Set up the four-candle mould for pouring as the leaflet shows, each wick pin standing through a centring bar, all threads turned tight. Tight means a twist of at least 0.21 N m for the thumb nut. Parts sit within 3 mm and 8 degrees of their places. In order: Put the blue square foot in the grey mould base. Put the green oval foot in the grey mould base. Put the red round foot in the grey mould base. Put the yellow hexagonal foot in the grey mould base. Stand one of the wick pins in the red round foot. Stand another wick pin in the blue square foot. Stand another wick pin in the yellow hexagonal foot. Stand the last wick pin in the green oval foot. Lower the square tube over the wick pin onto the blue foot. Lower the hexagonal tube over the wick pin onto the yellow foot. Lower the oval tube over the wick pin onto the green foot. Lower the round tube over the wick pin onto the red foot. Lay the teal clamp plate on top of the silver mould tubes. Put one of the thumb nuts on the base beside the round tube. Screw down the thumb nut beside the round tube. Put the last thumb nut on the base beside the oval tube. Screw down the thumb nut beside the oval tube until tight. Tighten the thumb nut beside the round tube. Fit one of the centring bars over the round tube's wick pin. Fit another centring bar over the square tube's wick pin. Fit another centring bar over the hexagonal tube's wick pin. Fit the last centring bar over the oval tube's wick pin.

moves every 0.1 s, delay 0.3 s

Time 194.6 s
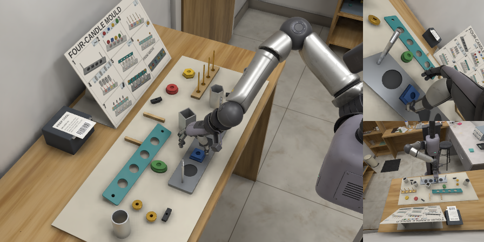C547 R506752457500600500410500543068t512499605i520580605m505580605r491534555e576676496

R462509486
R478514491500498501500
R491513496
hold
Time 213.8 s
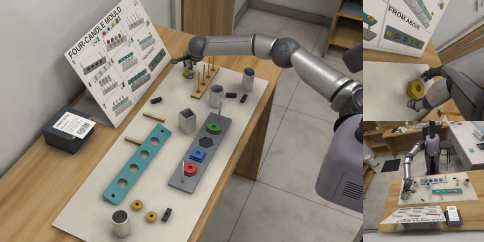C547 R505760559500600500483500599057t512504604i520574605m505574605r491534555e576697503

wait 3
R501498499
hold
hold
R500498499
hold
hold
Rt500509500i500491500m500492500
Rt500512500i500487500m500488500
Rt500512500i500488500m500488500
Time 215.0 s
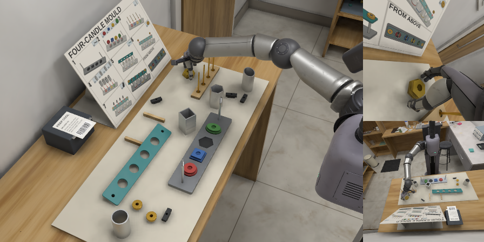C547 R505761559500600500483500599057t512504604i520574605m505574605r491534555e575698503

Rt500510500i500495500m501495500
Rt500503500i500495500m501495500
Ri500498499m500498499
Rt501510498i499494499m500494498r500500498
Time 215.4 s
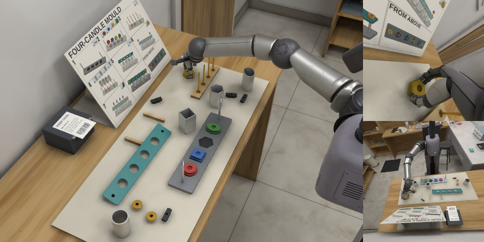C547 R505761559500600500483500598035t512515605i520562605m505563605r491534555e575698503

Rt502519495i499492498m499492497
R501492498t502519495r500500497
R501481496t502520495i499490498m500489497
R502466488500498500500i499489498r500500498e513477506
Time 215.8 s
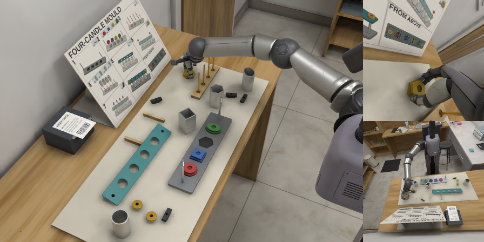C547 R505761559500600500483500598033t513516605i520561605m505562605r491534554e575698503

R504454475500497500500m500488497r500500498e522466508
R506446462500495500500r500500498e528460509
R508442453500494500500
R509447445500492499500r500501498
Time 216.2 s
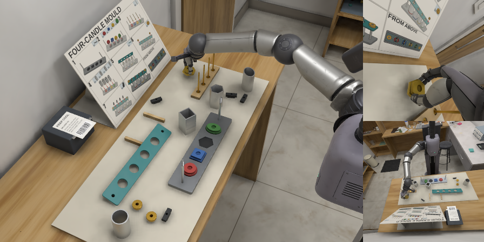C547 R505752556500600500481500598032t513517604i520560605m506562606r492534551e579691504

R510457438500491499500
R511471430500490499500
R512484425500490500500r500501498e519479498
R513493423499490499500e514484498
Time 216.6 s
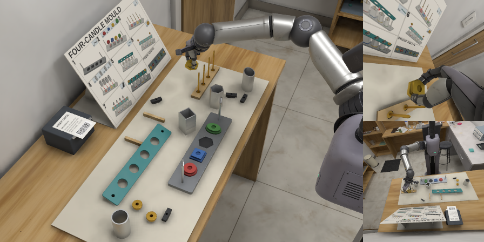C547 R507736541500600500474500597032t513517604i520560605m506561606r491534549e587680506

R513497422499489499500e508487496
R512502422499489499500e501487493
R512508422500489500500e495489490
R511519426500490500500e487493489
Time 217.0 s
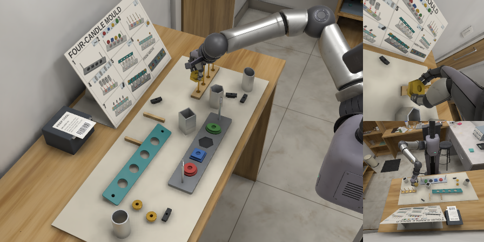C547 R511730516500600501463499593032t513517604i520560605m506561606r491536547e594672505

R510532432499491500500e479498488
R509543441499492499500e473505488
R508550449499493499500e469510488
R506548460499494499500e470513489
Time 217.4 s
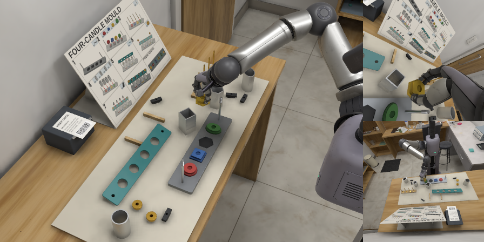C547 R515735488499600501450499587032t513517604i520560605m506561606r491536547e591667501

R504541474e476514492
R503528486500498500500
R501515494
hold
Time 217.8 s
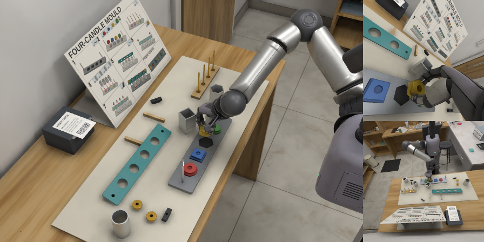C547 R517750474500600500445500583032t513517604i520560605m506561606r491536547e583670498

hold
hold
hold
hold
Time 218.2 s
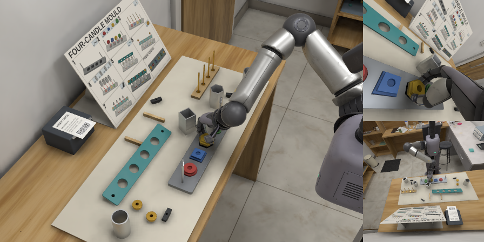C547 R517756472500600500444500583032t513517604i520560605m506561606r491536547e579673496

hold
R500500500
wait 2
R500503500500501500500
R500506500500502500500
R500509500500502500500
R500509500
R500507500
hold
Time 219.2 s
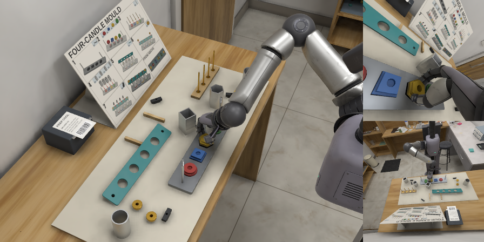C547 R517757472500600500445500583032t513517604i520560605m506561606r491536547e578673496

hold
hold
R500502499t501510498i500495499m499494498
Rt500501500i500501500m500500501
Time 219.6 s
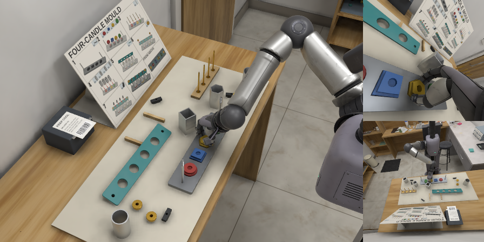C547 R517759473500600500445500584032t513516604i520560605m506561605r491536547e577674496

Rt500499500i500502500m500502500
Rt500498500i500503500m500504500
Rt500497500i500504500m500505500
Rt500493500i500509500m500509500r500499502
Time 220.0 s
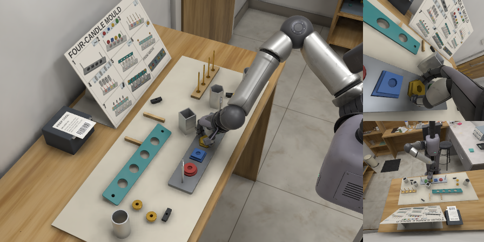C547 R517759473500600500445500584034t513514604i520561605m505561605r491536547e577674496

Rt500491500i500511500m500508500r500499504
Ri500507500m500505500r500500505
Rt500499500i500502500r500499505
Ri500499500r500499504
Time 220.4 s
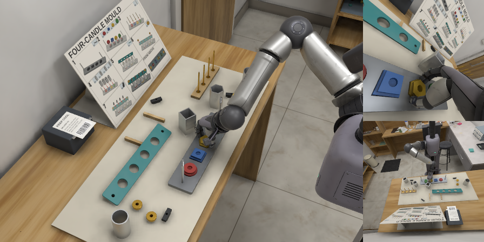C547 R517760473500600500445500584049t513508605i520570605m505570605r492535549e577675496

Rt500502500r500499503
R500498499
R500494499r500500501
R500488499
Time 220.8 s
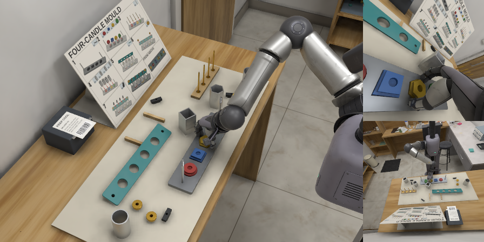C547 R517759473500600500445500584052t513507604i520572605m505571605r492534554e577675496

R500480499
R500472499
R501469499e512488502
R501472499e511490502
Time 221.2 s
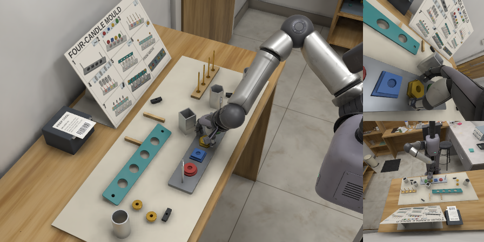C547 R517756473500600500445500584052t513507604i520571605m505571605r492534555e578673496

R500480499e508494502
hold
hold
hold
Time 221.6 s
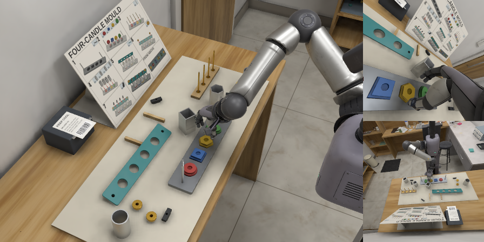C547 R517748473500600500445500584052t513507604i520571605m505571605r492534555e582670496

hold
Ri500501500m500499500
Rt500496501i498505501m499491498
Rt500490500i496512500m499473482
Rt500485499i495514499m500468467
Rt500487498i494512498m500478463
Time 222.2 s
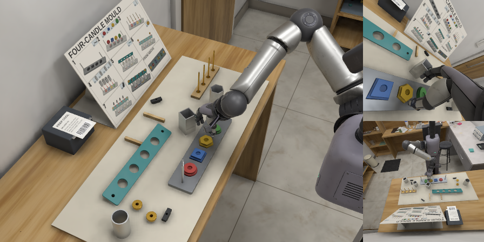C547 R517746473500600500445500584052t513507604i520571605m505571605r492534555e582669497

Ri496506498
hold
Rm500500496
hold
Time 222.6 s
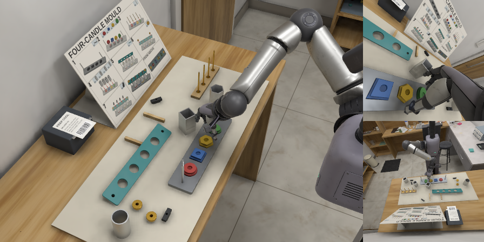C547 R517746473500600500445500584058t512492604i514588604m505537569r492534555e582669496

hold
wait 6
R500490504t500510501i500495501
R500481510t500517501i500488501
R498476526t500515501i500488501
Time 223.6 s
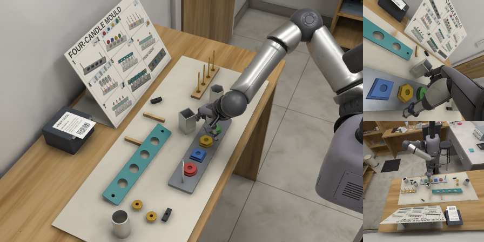C547 R517746473500600500445500584060t512490603i513587604m505537562r492534555e582669497

R497478541t500513500i500492499
R496480557t500514500i500492499e531506521
R496481566500499500500t500513500i500491500e532510522
R496481571t500511500i500488500e530512521
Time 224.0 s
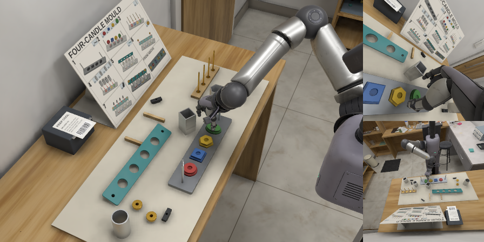C547 R517740480500600500445500584036t512507604i513574606m505537562r492534555e588667499

R495481572t500509500i500488500e525511516
R495483572t500505500i500490500e519511513
R495487570501499500500t501506498i501492498e513512510
R496493564t500501500i500496500e508512509
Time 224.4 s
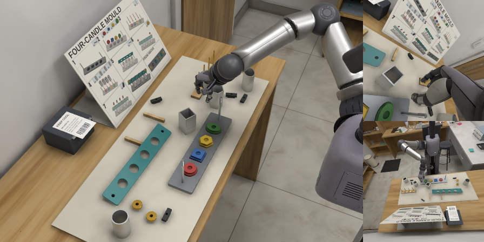C547 R515734500500600499445501583018t512520605i513563606m505537562r492534555e597670505

R497498555t500505499i500493499
R498506538t501513496i502485495m501500498r500500498
R498512522t500501500i500498500m501500500r500500501
R499511509t501507498i501493498m500500499r500500499
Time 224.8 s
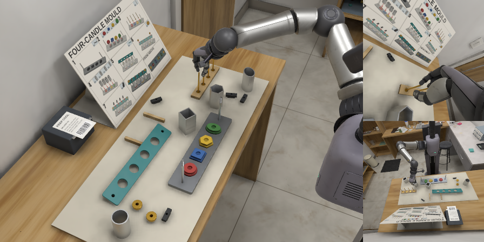C547 R514730524501600499444501583008t513525604i513554605m505537562r492534555e602674509

Rt499493503i498508503m500500501r500500501
Rt499494502
hold
hold
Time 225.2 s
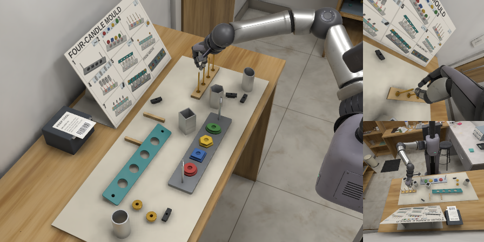C547 R513734533501600500444500583000t513532602i514545603m505537561r492534555e601677510

Rt500499500i500501500
hold
hold
R500499498
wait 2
R500508499
R500517499
R500523499
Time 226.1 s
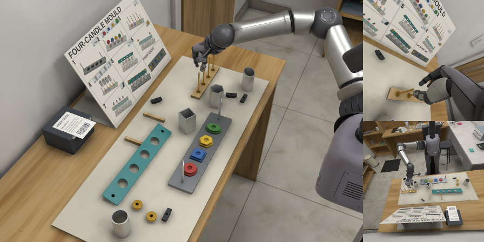C547 R513734532500600500444500583007t512526604i513553605m506537562r492534555e601677510

R500522499
R500514498
hold
hold
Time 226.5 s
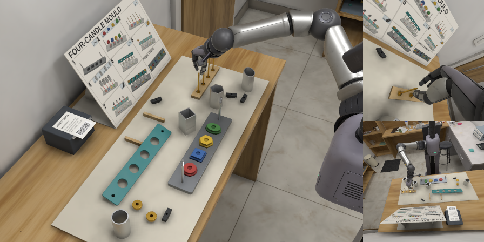C547 R513739532501600500444500583007t512526604i513553605m506537562r492534555e601678510

hold
Rt500504500i500496500
Rt500505500i500495500
Rt500505500i500495500
Rt500505500i501494500
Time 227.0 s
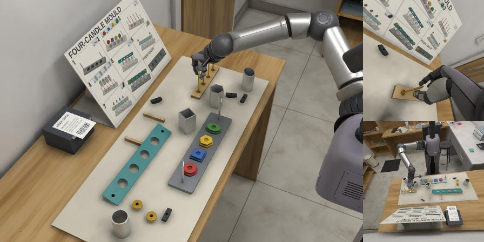C547 R513742532500600500444500583007t512526604i513553605m506537562r492534555e600679511

Rt500505500i501494500
Rt500505500
Rt500502499
R500500499m500500499r500500499
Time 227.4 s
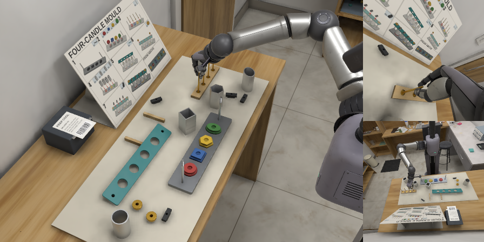C547 R513742532500600500444500583000t512531605i513547606m506537562r492534555e600679511

hold
Rt501502499i500498499m500500498r500500498
R500499499
R500496499
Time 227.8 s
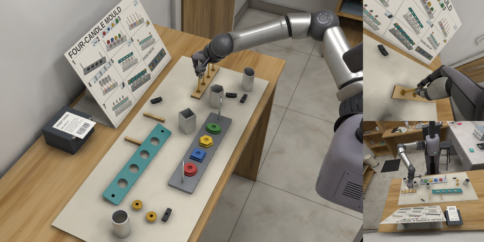C547 R513742532500600500444500583000t512531605i514546606m506537562r492534555e600679511

R500493499
R500488499
R500485499
R501483499
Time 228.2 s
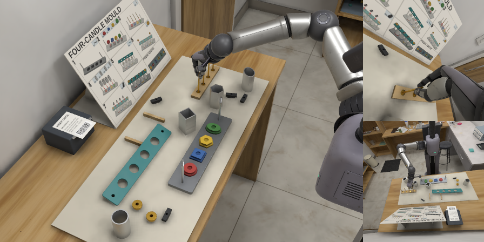C547 R513742532500600500444500583000t513531605i514546606m506537560r492534553e600679511

R501482499e504498500
R500486499
hold
hold
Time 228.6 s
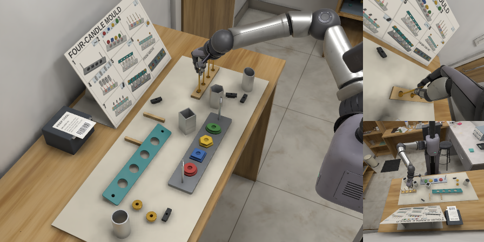C547 R513738532500600500444500583000t513531604i514546606m506537560r492534553e600677510

hold
R500491495500499500500
R500483491
R499479480500497500500
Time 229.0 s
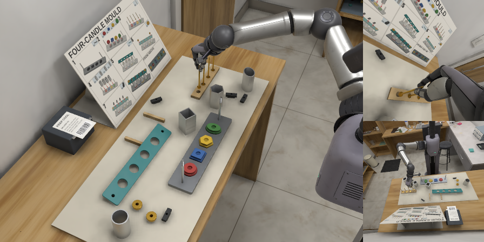C547 R513735532500600500444500583000t513531604i514546606m506537560r492534553e601677510

R497481470500495500500
R496483457500492500500
R494484448500491500500e498489494
R494484441500490500500e496488492
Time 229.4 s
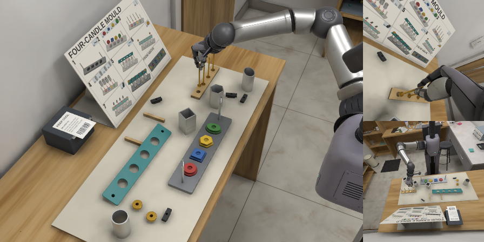C547 R513731530500600500443500582000t513531604i514546606m506537560r492534553e602675509

R494483439500490500500e493487490
R494484438500490500500e491486488
R494485437500490500500e488485487
R494491437500489500500e485487486
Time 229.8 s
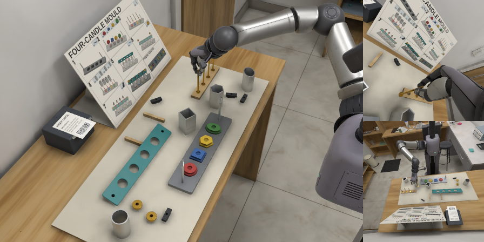C547 R511726514500600500435500576000t513531604i514546606m506537560r492534553e601671507

R494497437500489500500e482488485
R494505437499489500500e479491483
R494511437499489500500e476493482
R493515437499490500500e474495480
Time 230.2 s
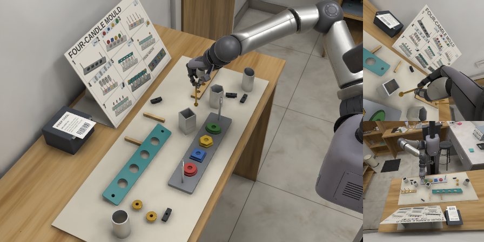C547 R509721493500600501426500568000t513531604i514546606m506537560r492534553e597666503

R493516438500490500500e472496478
R494516439500490500500e471498477
R495515442500490500500
R495515450500491500500
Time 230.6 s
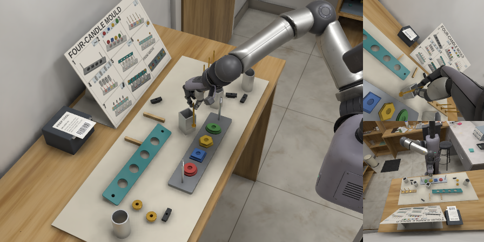C547 R506724469500600500417500556000t513531604i514546606m506537560r492534553e587663495

R496515460500493500500
R497517473500495500500
R499517484
R500513493
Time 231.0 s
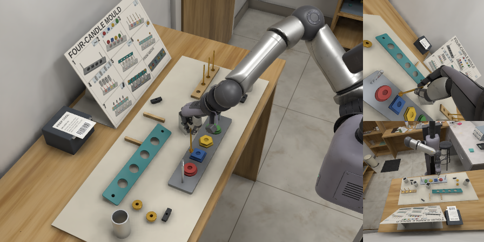C547 R504729452500600500412500548000t513531604i514546606m506537560r492534553e579663489

hold
hold
hold
hold
